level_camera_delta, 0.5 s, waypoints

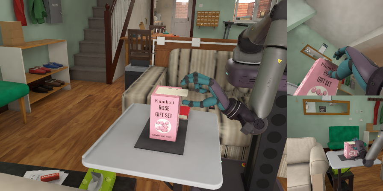R 139 231 687, -96 14 23, -13 -99 4, 50, tips 15 14 124, 23 79 125, 6 79 125, -10 40 66, -21 39 59. Camera 698, 1 34 94, 100 -2 0

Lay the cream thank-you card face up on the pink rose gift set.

R556488486496500480501t500501500i500500500m500501500r500500500l501500500
